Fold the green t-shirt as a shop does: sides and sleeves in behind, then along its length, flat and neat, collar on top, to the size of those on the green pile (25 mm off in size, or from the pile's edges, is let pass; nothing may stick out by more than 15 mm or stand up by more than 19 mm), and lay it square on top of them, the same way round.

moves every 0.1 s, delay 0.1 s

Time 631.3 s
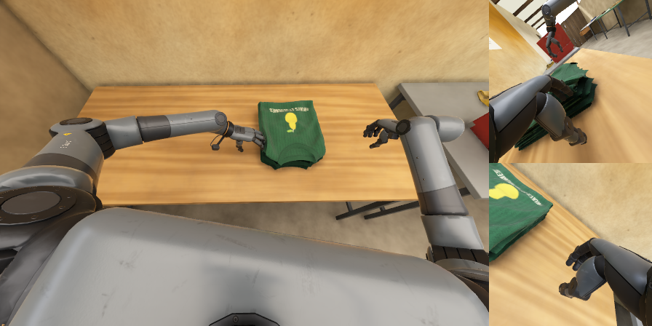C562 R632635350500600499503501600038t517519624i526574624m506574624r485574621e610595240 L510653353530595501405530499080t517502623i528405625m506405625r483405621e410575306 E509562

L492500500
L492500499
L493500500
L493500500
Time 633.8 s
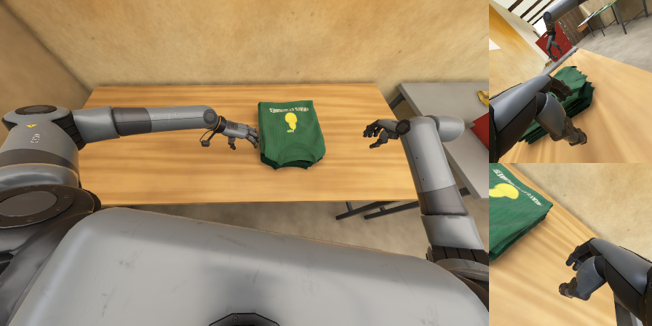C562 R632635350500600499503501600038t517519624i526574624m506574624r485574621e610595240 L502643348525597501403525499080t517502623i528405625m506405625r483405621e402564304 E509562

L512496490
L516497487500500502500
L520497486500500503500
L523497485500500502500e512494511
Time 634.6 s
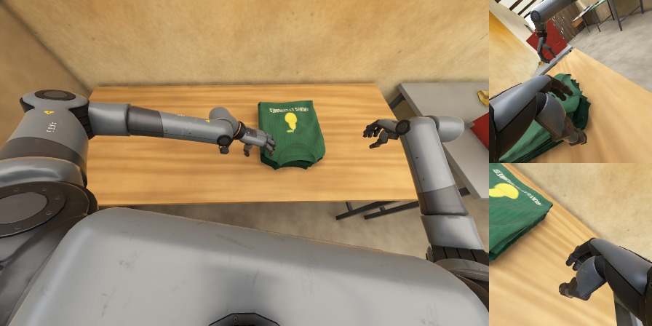C562 R632635350500600499503501600038t517519624i526574624m506574624r485574621e610595240 L518640337518598500402518499080t517502623i528405625m506405625r483405621e408561311 E509562

L514500492500500502500
L511501495
L509503497
L508505498500500501500
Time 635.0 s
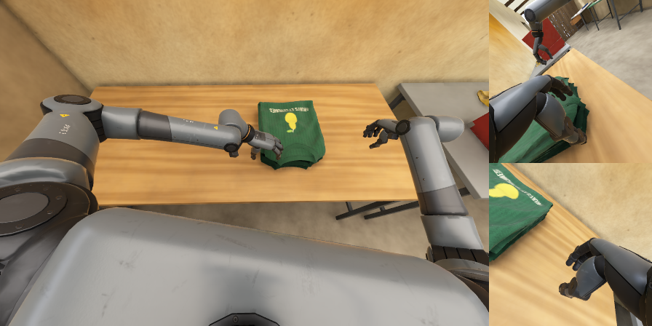C562 R632635350500600499503501600038t517519624i526574624m506574624r485574621e610595240 L524641334515599500401515499080t517502623i528405625m506405625r483405621e412565312 E509562

L507507498
L506509497
L505511498
L503513499
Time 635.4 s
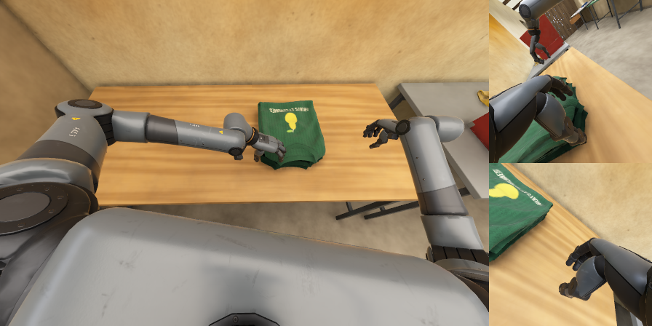C562 R632635350500600499503501600038t517519624i526574624m506574624r485574621e610595240 L527644333514599500401514499080t517502623i528405625m506405625r483405621e415568313 E509562

L502512499501500501500
L501507499
L500502499500500500500
hold
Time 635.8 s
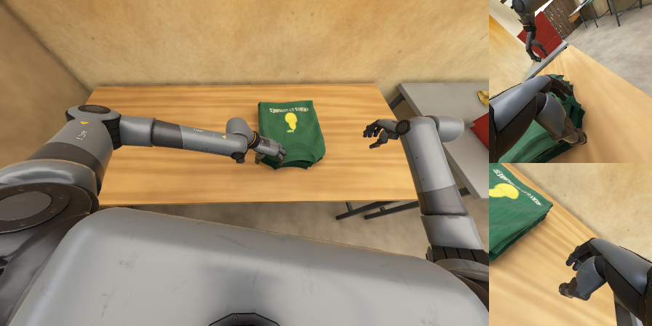C562 R632635350500600499503501600038t517519624i526574624m506574624r485574621e610595240 L528648332513599500401513499080t517502623i528405625m506405625r483405621e417571312 E509562

hold
L500500500
L500502501
L500505502
L500506502
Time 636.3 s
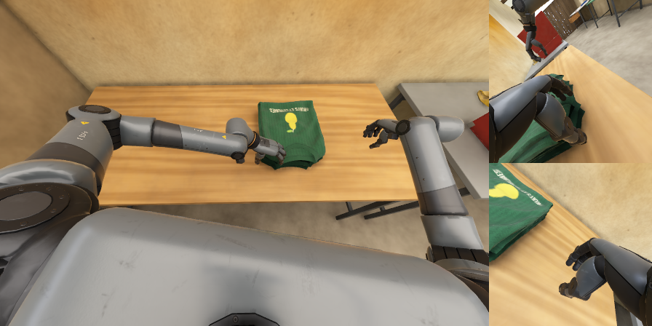C562 R632635350500600499503501600038t517519624i526574624m506574624r485574621e610595240 L528649333514599500401514499080t517502623i528405625m506405625r483405621e417571312 E509562

L500505501
L500504500
L500503500
L500503500
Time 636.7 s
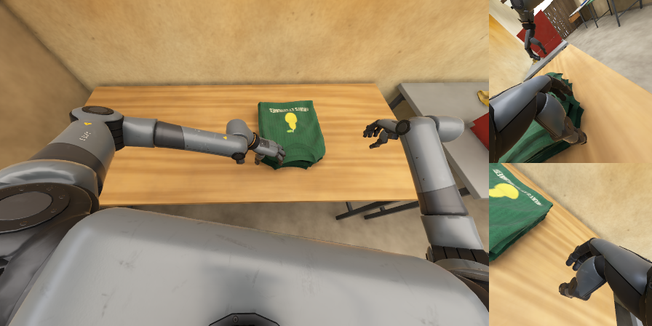C562 R632635350500600499503501600038t517519624i526574624m506574624r485574621e610595240 L528651333514599500401514499080t517502623i528405625m506405625r483405621e418572312 E509562

L499503500
L499503500
L500503500
L500503500
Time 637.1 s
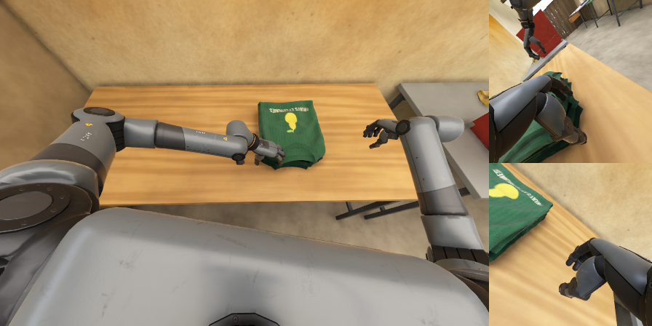C562 R632635350500600499503501600038t517519624i526574624m506574624r485574621e610595240 L528652333514599500401514499080t517502623i528405625m506405625r483405621e418573312 E509562

L500500500
hold
hold
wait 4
Lm500501500
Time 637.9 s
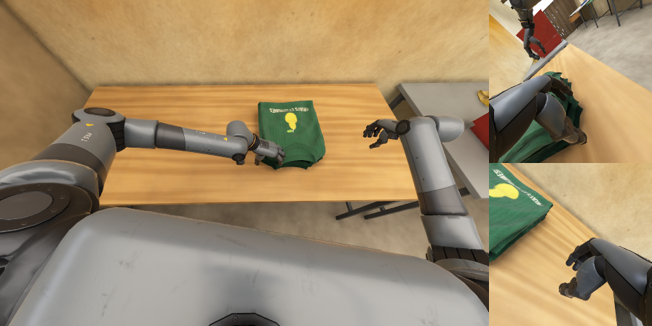C562 R632635350500600499503501600038t517519624i526574624m506574624r485574621e610595240 L528652333514599500401514499080t517502623i528405625m506405625r483405621e419573312 E509562

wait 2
L499501500
hold
L498501500
L497501500
L497501500
L497501500
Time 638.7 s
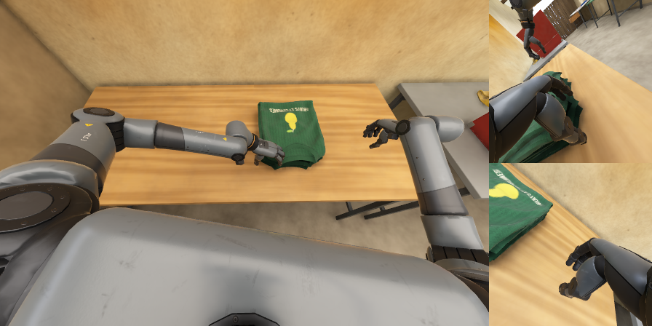C562 R632635350500600499503501600038t517519624i526574624m506574624r485574621e610595240 L527652333514599500401514499081t517502623i528405625m506404624r483405621e418573312 E509562

L497501500
L497501500
L497501500m500503500
L497501500
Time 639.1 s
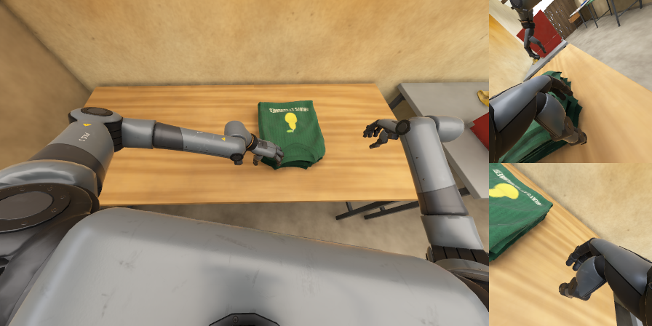C562 R632635350500600499503501600038t517519624i526574624m506574624r485574621e610595240 L526652333514599500401514499081t517502623i528405625m506403624r483405621e417573312 E509562

Lm500504500
L497501499
Lm500504501
L497501500m500504501
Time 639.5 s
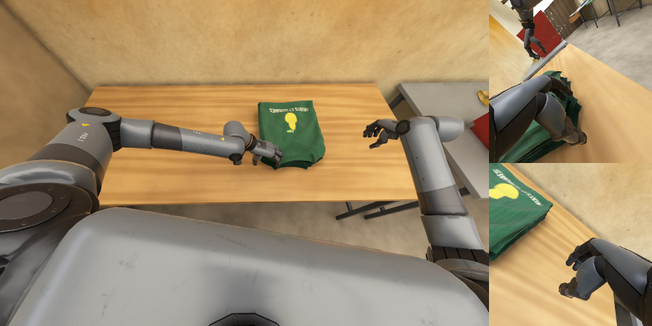C562 R632635350500600499503501600038t517519624i526574624m506574624r485574621e610595240 L525653333514599500401514499081t517502623i528405625m506404624r483405621e416572311 E509562

L497501500m500505501
hold
hold
L499501500m500505500
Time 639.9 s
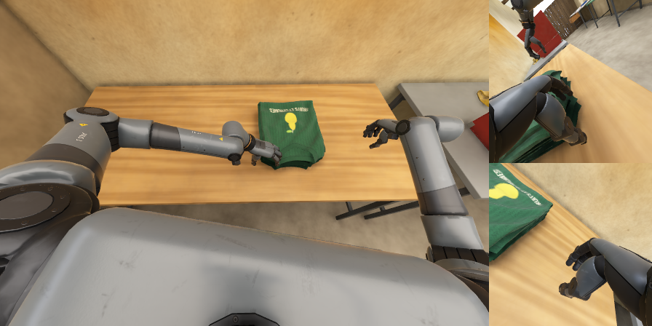C562 R632635350500600499503501600038t517519624i526574624m506574624r485574621e610595240 L525652333514599500401514499080t517502623i528405625m506404625r483405621e416572311 E509562

hold
L500500500500500500500m500505500
L500498500m500505500
L499496500500500501500
L500494500m500502500
L501493500m500498500
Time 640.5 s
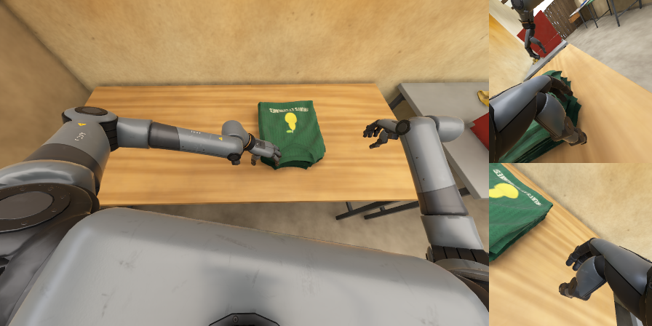C562 R632635350500600499503501600038t517519624i526574624m506574624r485574621e610595240 L524651333514599500401514499078t517502623i528405625m506409625r483405621e415572311 E509562

L500493500500499500500m500496500
L500492500
L500492500
L499491500
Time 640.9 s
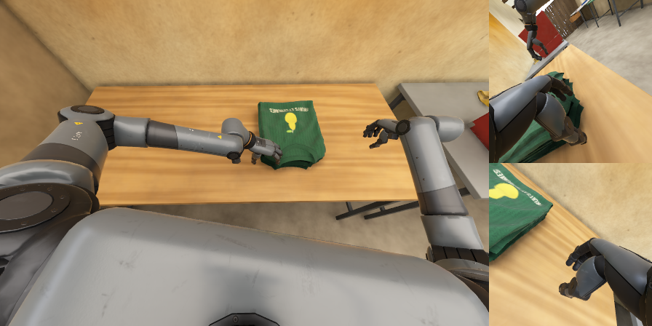C562 R632635350500600499503501600038t517519624i526574624m506574624r485574621e610595240 L525648333514599500401514498080t517502623i528405625m506405625r483405621e415571311 E509562

L496490500500500499500
L493488500500500498500
L488487501500500497500
L483486500500500497500
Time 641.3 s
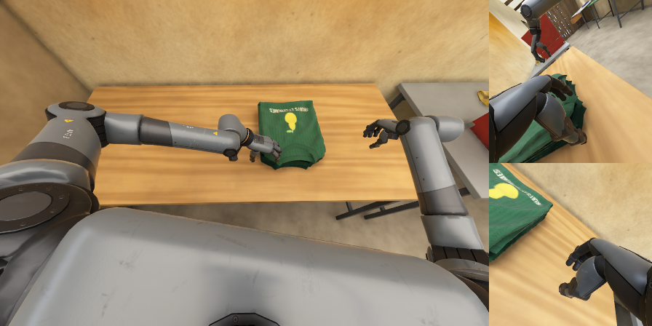C562 R632635350500600499503501600038t517519624i526574624m506574624r485574621e610595240 L522643333516599501401516498080t517502623i528405625m506405625r483405621e412568311 E509562

L480489500500500497500
L481492501500500497500
L481496501499499497500
L481498501500498497500
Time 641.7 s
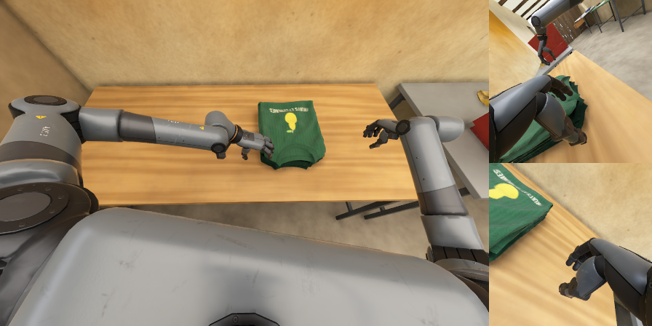C562 R632635350500600499503501600038t517519624i526574624m506574624r485574621e610595240 L514639334521598501402521498080t517502623i528405625m506405625r483405621e405561308 E509562

L481500502500498497500
L481500503500498497500
L480500505500498497500
L480500506500497497500
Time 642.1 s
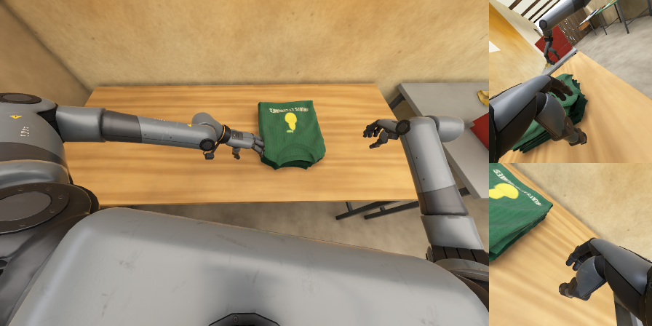C562 R632635350500600499503501600038t517519624i526574624m506574624r485574621e610595240 L506639335525597502403525495080t517502623i528405625m506405625r483405621e399557304 E509562

L479500507500497497500
L478500507500498497500
L477500508500498497500
L477500508500498497500
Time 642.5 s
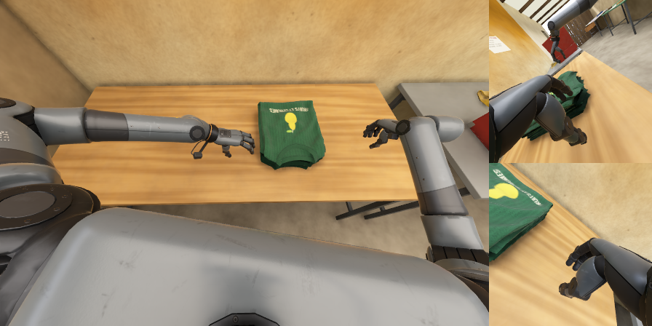C562 R632635350500600499503501600038t517519624i526574624m506574624r485574621e610595240 L496639338530595503405530491080t517502623i528405625m506405625r483405621e393555299 E509562

L476500509500498497500
L476501510500498497500
L475501510500497497500e491502486
L477500509500498497500
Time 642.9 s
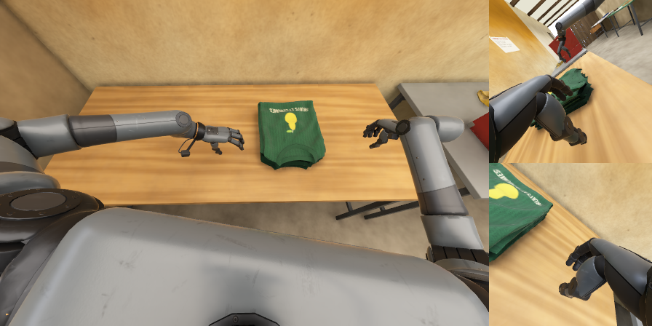C562 R632635350500600499503501600038t517519624i526574624m506574624r485574621e610595240 L486639342534594504407535488080t517502623i528405625m506405625r483405621e388558291 E509562

L486499507500499498500
L495500502
hold
hold
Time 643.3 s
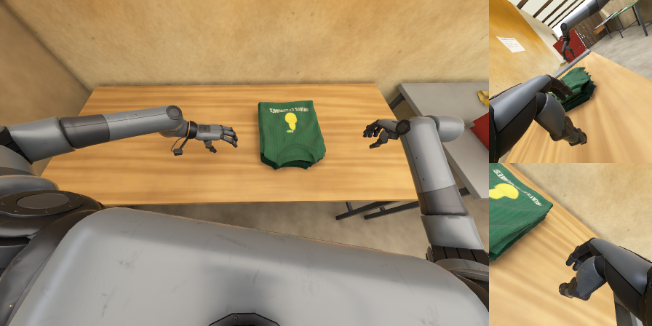C562 R632635350500600499503501600038t517519624i526574624m506574624r485574621e610595240 L481638344537593505408537486080t517502623i528405625m506405625r483405621e387559288 E509562

hold
hold
R492505502500501503500t500506500i500496500m500496500r500495500
R484511504499502505500
R481513505499502506500t500506500i500496500m500496500r500495500
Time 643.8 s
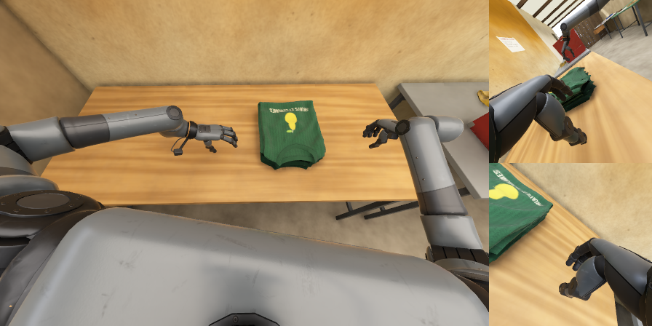C562 R631636351498600499504501600036t517520624i526573624m506573624r485573621e610595241 L481638344537593505408537486080t517502623i528405625m506405625r483405621e386559288 E509562

R482512504499502507500t500504500i500496500m500496500r500496500
R482511504499503507500t500501499i500500501m500501500
R483510503500503506500t500510497i500495499m500498499r500498500
R484510503500502506500t499501500i500498500m500498500
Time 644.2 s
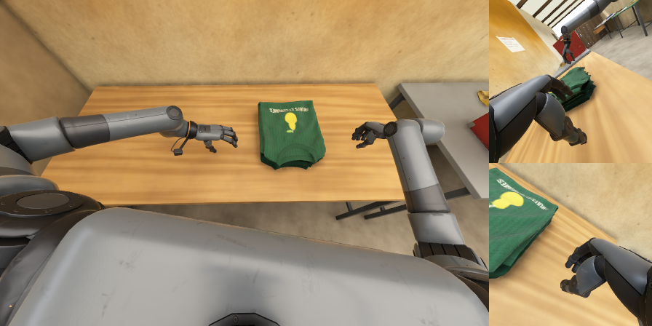C562 R622641352488599498507503600026t517526624i525569625m506569624r486567621e606598243 L481639344537593505408537486080t517502623i528405625m506405625r483405621e386559288 E509562

R485510502499502506500t500507499i500494499
R486509502499503506500t502516495i499489497m500495499
R486508502499503506500t501500500i500499500m500499500
R487508501500502505500t499491502i500505501
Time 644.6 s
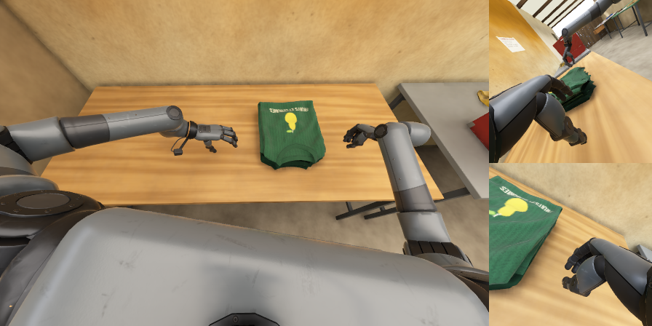C562 R615645354479598498511505599011t517536621i525561623m506566624r486566621e603601243 L481639344536593505408537486080t517502623i528405625m506405625r483405621e386559288 E509562

R487507500500501504500
R488506500500501503500
R488506500500501503500
R488507500500501503500
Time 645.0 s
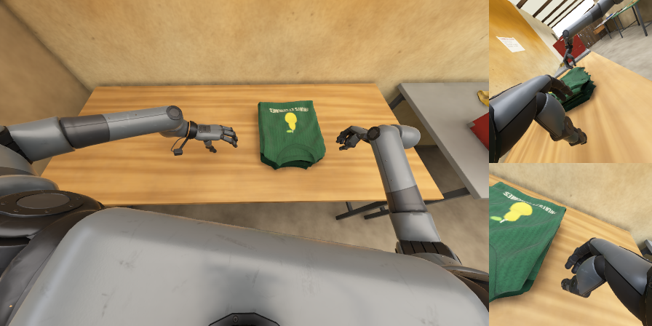C562 R609649354473596498513506599021t517528623i525566624m506566624r486566621e601603243 L481639344536593505408537486080t517502623i528405625m506405625r483405621e386559288 E509562

R489506500500501503500
R490505500500502502500
R490505500500502502500
R490505500500501503500
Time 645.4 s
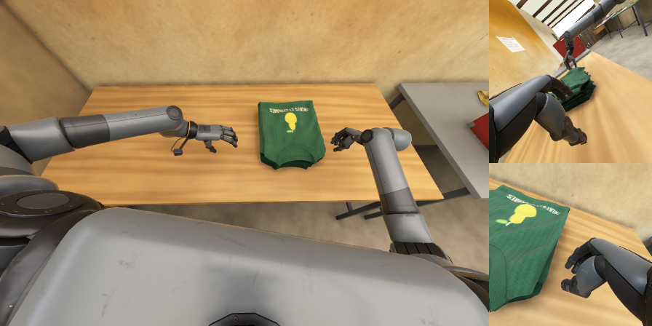C562 R604651354469595499515506599022t517527623i525566624m506566624r486566621e599605243 L481639344536593505408537486080t517502623i528405625m506405625r483405621e386559288 E509562

R492504500500501503500
R496502500
hold
hold
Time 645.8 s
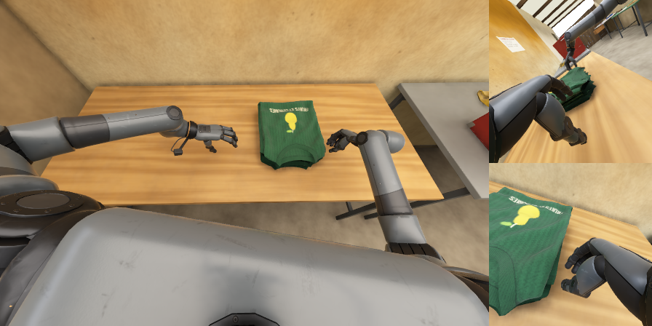C562 R601653354465594499516507598022t517527623i525566624m506566624r486566621e597606243 L481639344537593505408537486080t517502623i528405625m506405625r483405621e386559288 E509562

R498500500
R496501501
R495501501
R495500501
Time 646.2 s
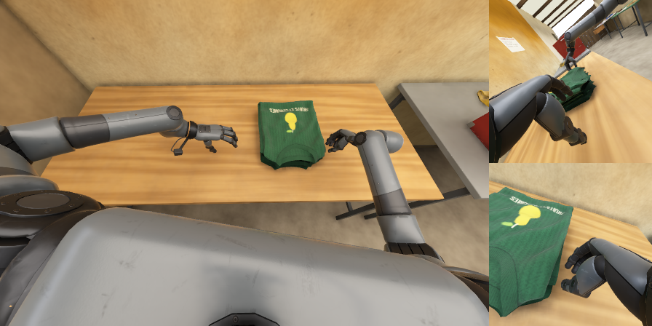C562 R600653354465594499516507598022t517527623i525566624m506566624r486566621e597606243 L481639344537593505408537486080t517502623i528405625m506405625r483405621e386559288 E509562

R495500501
R495500501
R496500501
R496500500
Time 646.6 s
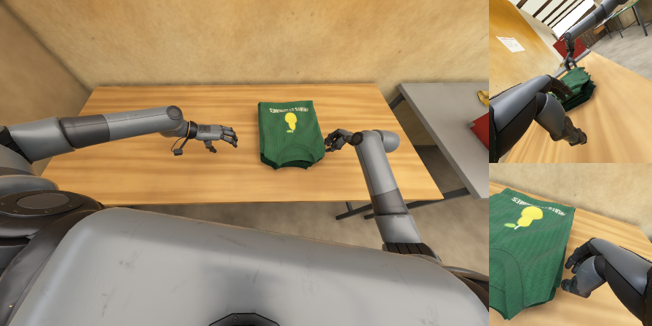C562 R598653355465594499516507598022t517527623i525566624m506566624r486566621e596607243 L481639344537593505408537486080t517502623i528405625m506405625r483405621e386559288 E509562

R496499500
R496499500
R497499500
R497499499
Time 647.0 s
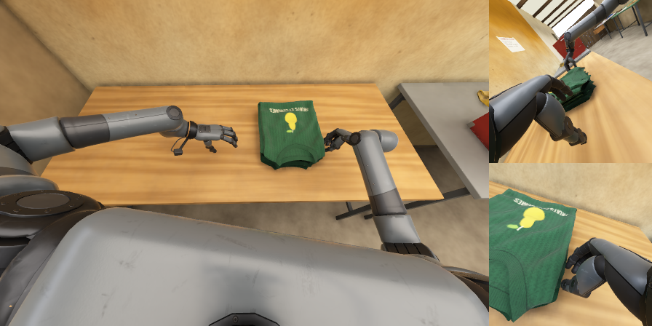C562 R596653355465594499516507598022t517527623i525566624m506566624r486566621e595607243 L481639344537593505408537486080t517502623i528405625m506405625r483405621e386559288 E509562

R497498499
R497498500
R498499500
R498499500
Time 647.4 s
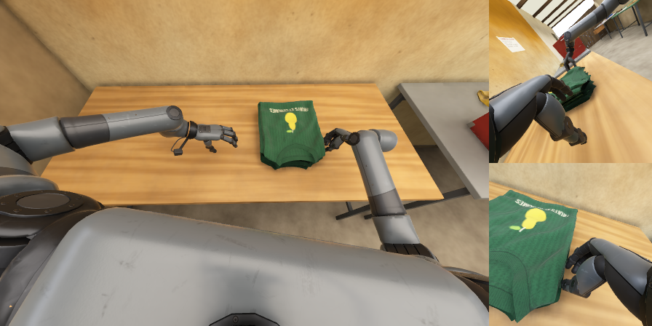C562 R595652355465594499516507598022t517527623i525566624m506566624r486566621e595607243 L481639344537593505408537486080t517502623i528405625m506405625r483405621e386559288 E509562

R498498500
R497498500
hold
R498499500
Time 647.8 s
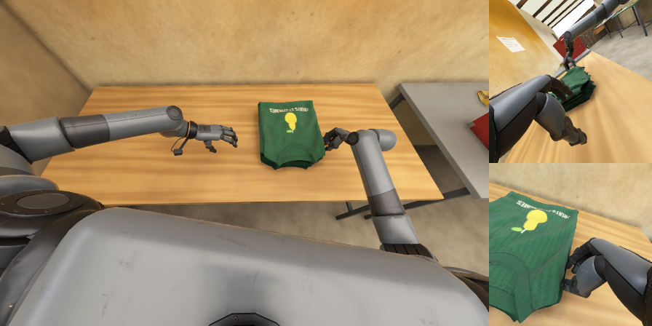C562 R594652355465594499516507598022t517527623i525566624m506566624r486566621e595607242 L481639344537593505408537486080t517502623i528405625m506405625r483405621e386559288 E509562

R498499500
R497499500
hold
R498500500
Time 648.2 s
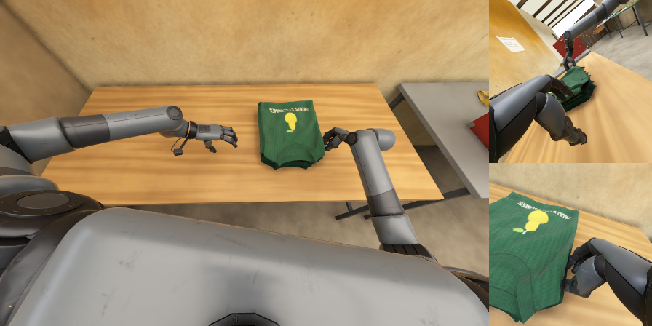C562 R593651355465594499516507598022t517527623i525566624m506566624r486566621e594607242 L481639344537593505408537486080t517502623i528405625m506405625r483405621e386559288 E509562

R498500500
hold
hold
hold
R503500499
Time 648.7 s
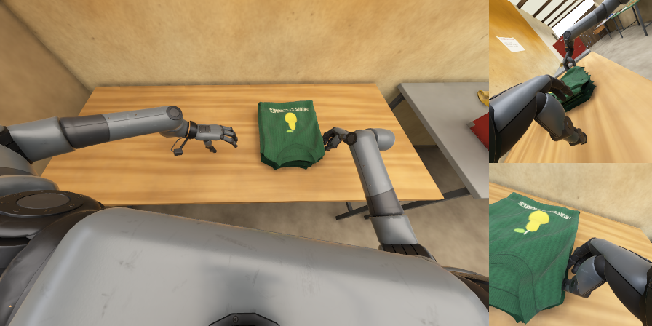C562 R592651355465594499516507598022t517527623i525566624m506566624r486566621e594608242 L481639344537593505408537486080t517502623i528405625m506405625r483405621e386559288 E509562

R506500499
R507500499
R507499500
R508500499
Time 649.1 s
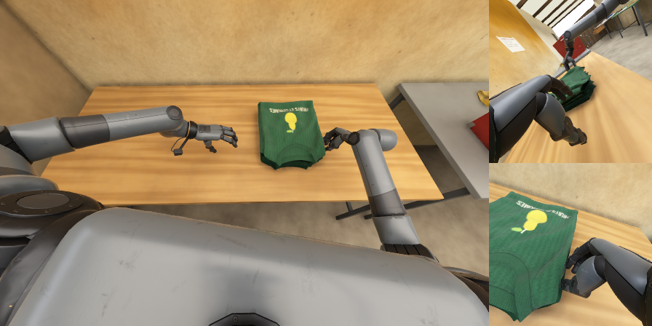C562 R595651355465594499516507598022t517527623i525566624m506566624r486566621e595607242 L481639344537593505408537486080t517502623i528405625m506405625r483405621e386559288 E509562

R507500499
R507500499
R507499500
R508500500
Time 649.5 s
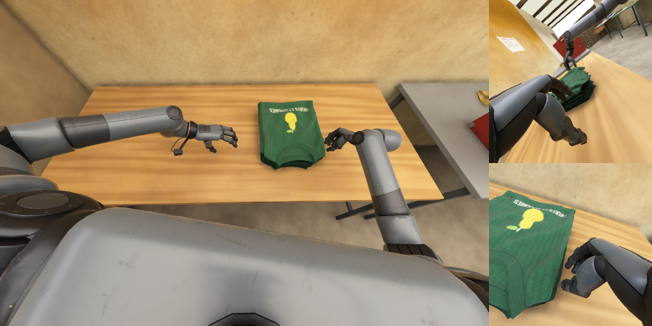C562 R598651354465594499516507598022t517527623i525566624m506566624r486566621e596606242 L481639344537593505408537486080t517502623i528405625m506405625r483405621e386559288 E509562

R508500499
R507500499
R507500499
R507500499
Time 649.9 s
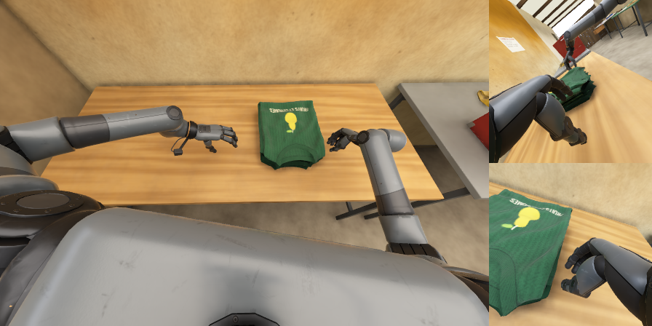C562 R601651354465594499516507598022t517527623i525566624m506566624r486566621e597606242 L481639344537593505408537486080t517502623i528405625m506405625r483405621e386559288 E509562

R506500499
R504500500
hold
hold
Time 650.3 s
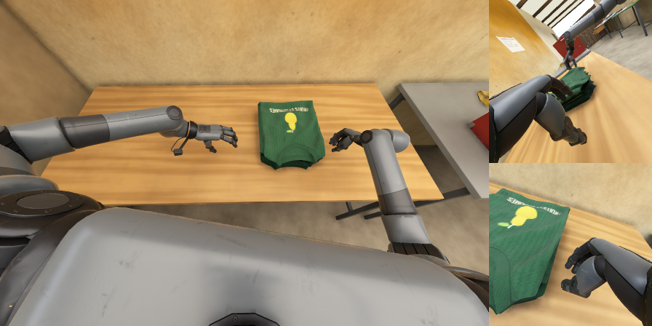C562 R603651354465594499516507598022t517527623i525566624m506566624r486566621e598605243 L481639344537593505408537486080t517502623i528405625m506405625r483405621e386559288 E509562

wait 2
Le499506496
Le499510494
R502498499t500495500i500505500m500506500r500505500 L499499500500498500500t500504500i500495500m500495500r500495500
R506495498501500498500t500489500i501511500m500511500r499511500 L495496500500495501500t500509499i501491500m500490500r499492500
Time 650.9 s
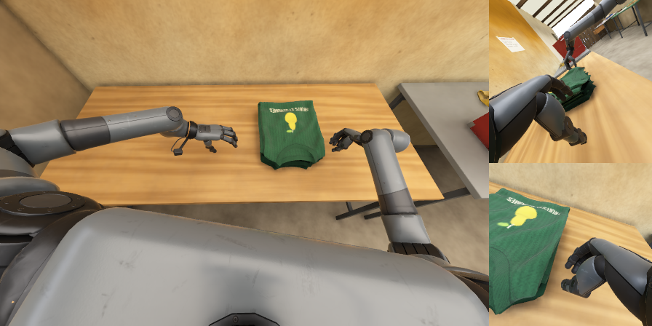C562 R603651354465594499516507598022t517527623i525566624m506566624r486566621e598605243 L481638344536593505408537486080t517502623i528405625m506405625r483405621e386561286 E509562

R509492497501500497500t500485500i501515500m500515500r499512500 L492494500500493502500t500510498i501491499m500489500r499489500
R510491497500500497500t500482500i502517500m500517500r499514500 L492493499500493503500i501494499
R510491497500499497500t500482500i502517500m500517500r499517500 L492493499500493503500
R509491497500499497500t500482500i502517500m500518500r498518500 L491492500499492502500
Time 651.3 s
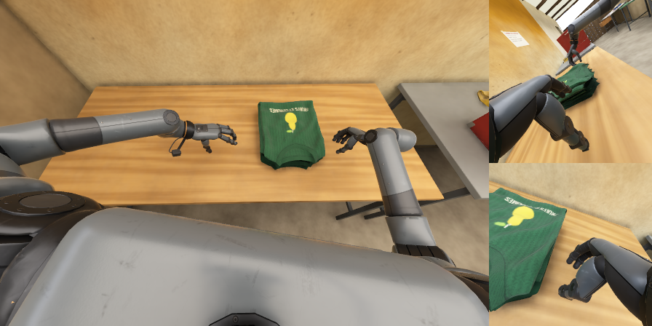C562 R607648353469595500516506598053t516512624i527582625m506582624r484580621e600604242 L478636344533594508409534478096t517512622i529396624m506394625r482394621e384555285 E509562

R508492496500500497500t500483499i501515500m500517500r499516500 L491493500499492502500
R508491496500500497500t501487498i501510499m500514500r499514500 L491493499500493502500
R508491496500500497500i501507498r499510500 L489494500500492502500e497482495
R507491496501499497500i500503499e503498498 L489495501500492503500e497486494
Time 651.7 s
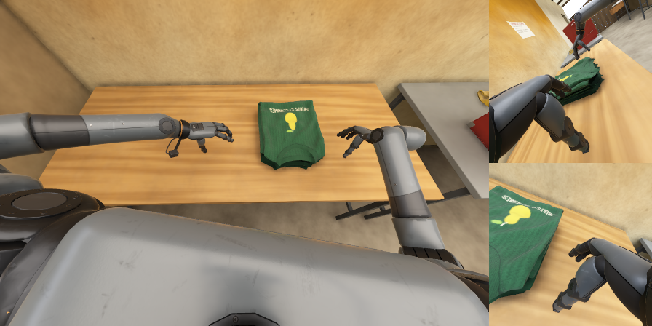C562 R611645351473596500516505599096t517490623i529603624m506604625r482602622e602603240 L474633344529595511411531467096t517513622i529394623m506393625r482393621e383547283 E509562

R506490496501499497500e503498495 L493493498499493502500e496492491
R505490495500500497500t500499500 L494492496499494501500
R505490495500500497500 L491493496499493501500
R504490495500500496500 L490493498499491501500
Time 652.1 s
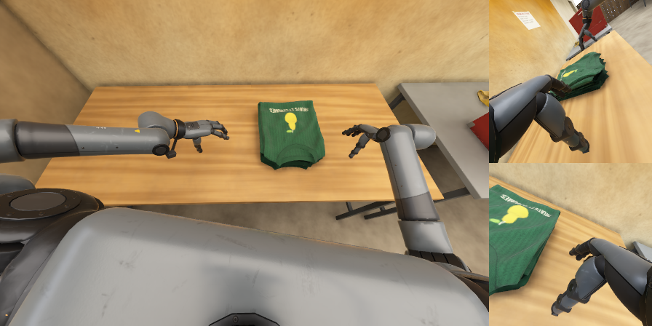C562 R614641350478597500515503599096t517487622i529606624m506607625r482607621e603602238 L470630344525596512414528457096t517513622i529394623m506393625r482393621e381543279 E509562

R504490494500500496500 L490493499499490502500
R504489494500500496500 L489493499499490502500
R504489494500500496500 L489493499499490502500
R503490494500500496500 L490494499498490502500
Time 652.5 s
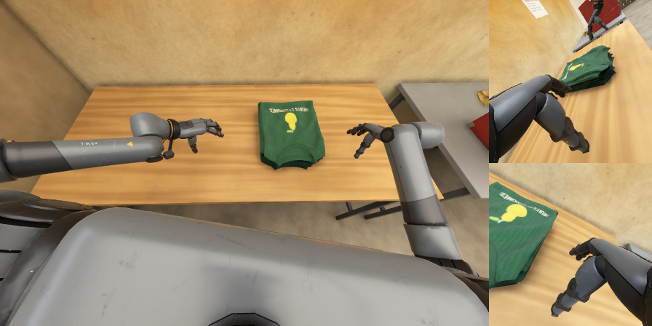C562 R616636347484599500516502599096t517487622i529606623m506607625r482607621e605601236 L466627343520597514420525445096t517513622i529394623m506393625r482393621e378548270 E509562

R503489493500499496500 L490494498498490502500
R503489493500499497500 L489494498498490502500
R502489493500500497500 L489494498498491502500
R502489492500500496500 L489493498499491502500
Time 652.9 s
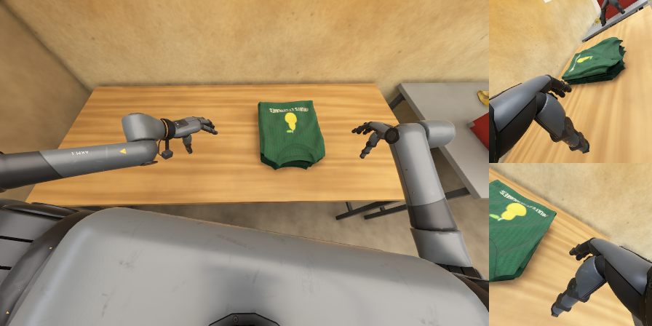C562 R618631344489599500515501599096t517487622i529606623m506607625r482607621e606600233 L461625342515598514429520432096t517513622i529394623m506393625r482393621e376548264 E509562

R503488492500500496500 L489493497499490502500
R502488491500500496500 L489494497498490502500
R501488491500500496500 L488494497498491502500
R500488491499500496500 L488494497498491502500
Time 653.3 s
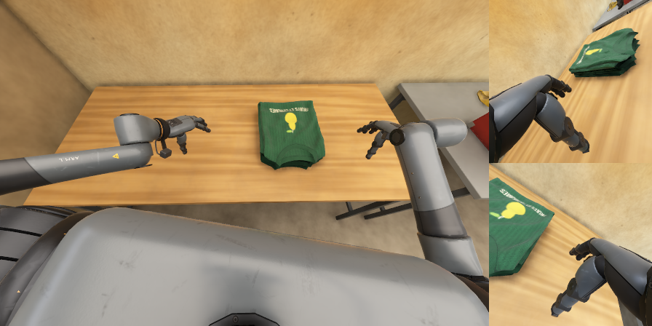C562 R619626341495600501515500599096t517487622i529606623m506607625r482607621e608598229 L456622341510599513439517422096t517513622i529394623m506393625r482393621e375545259 E509562

R500490492499500497500 L491495498499492502500e500490496
R500494496 L495497499e501494499
L499499500500499500500e500499499
Le499500499
